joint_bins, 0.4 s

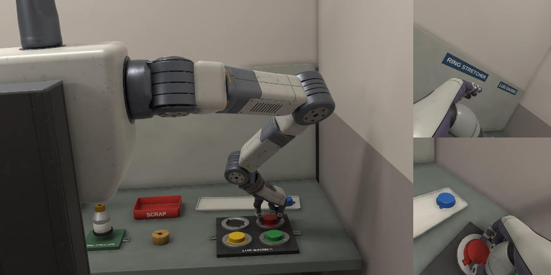R joints 70 60 -117 97 -150 68 -29, 498 -443 34, 23 5 -97, 20 -98 0, 26, tips 15 18 124, 15 75 125, 6 43 68, -10 41 60, -21 41 54. L joints 24 18 -12 94 90 -43 10, 617 67 346, 5 -98 -20, -94 3 -34, 96, tips 15 12 123, 21 -106 124, 4 -106 125, -13 -107 122, -28 -104 102. Torso joints 808. Base. Camera -833 -310 654, 96 3 -26, 1 -100 -6

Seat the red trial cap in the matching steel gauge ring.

128 128 128 128 128 128 128 63 128 124 128 128 132 129 128 128 128 128 128 128 128 128 128 128 128 128 128 128 128 128 255 128 128 128 128 128 128 128 128 128 128 128 128 128 128 128 128 128 128 128
